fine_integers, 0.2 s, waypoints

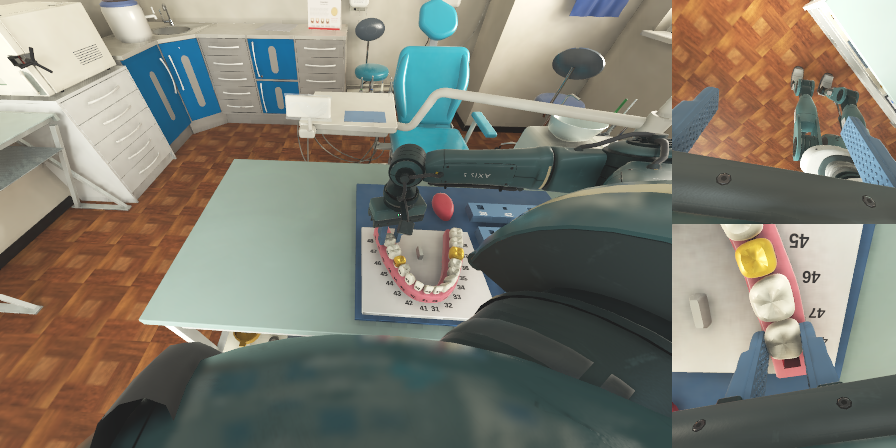R 360 -342 68, 0 0 -100, 33 94 0, 28. L 361 321 471, 0 0 -100, 0 -100 0, 110. Base. Head -30 48. Camera 97 -39 539, 58 -33 -74, -50 -87 0
35969,-34164,6752,-5278,-30960,-7,2836,36085,32080,47056,31410,18,-1,11000,0,0,0,-5249,8389

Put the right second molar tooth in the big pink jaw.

35877,-34112,6462,-5274,-30957,-8,1935,36083,32083,47057,31410,18,-1,11000,5,15,1,-5221,8378
